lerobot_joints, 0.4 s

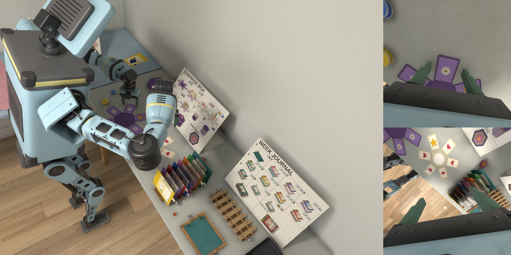R joints 131 71 -107 126 -79 92 -6, 358 -328 314, 1 0 -100, 86 -50 1, 110. L joints 65 28 -76 98 -125 88 112, 415 114 31, 0 0 -100, 71 -70 0, 72. Torso joints 491. Base. Camera -120 -1046 1267, 46 49 -74, 82 -56 13
{"right_j1.pos": 130.8, "right_j2.pos": 71.0, "right_j3.pos": -107.2, "right_j4.pos": 125.8, "right_j5.pos": -78.6, "right_j6.pos": 91.6, "right_j7.pos": -6.2, "right_grip.pos": 100, "left_j1.pos": 64.6, "left_j2.pos": 28.3, "left_j3.pos": -76.4, "left_j4.pos": 98.2, "left_j5.pos": -124.6, "left_j6.pos": 88.3, "left_j7.pos": 111.7, "left_grip.pos": 65, "t1.pos": 491.3, "forward.pos": 0.0, "left.pos": 0.0, "turn_left.pos": 0.0}

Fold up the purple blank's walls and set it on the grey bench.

{"right_j1.pos": 130.8, "right_j2.pos": 71.0, "right_j3.pos": -107.3, "right_j4.pos": 125.7, "right_j5.pos": -78.6, "right_j6.pos": 91.6, "right_j7.pos": -6.2, "right_grip.pos": 100, "left_j1.pos": 63.2, "left_j2.pos": 27.8, "left_j3.pos": -77.2, "left_j4.pos": 95.8, "left_j5.pos": -126.1, "left_j6.pos": 85.9, "left_j7.pos": 110.7, "left_grip.pos": 65, "t1.pos": 491.3, "forward.pos": -0.1, "left.pos": -0.1, "turn_left.pos": 0.0}
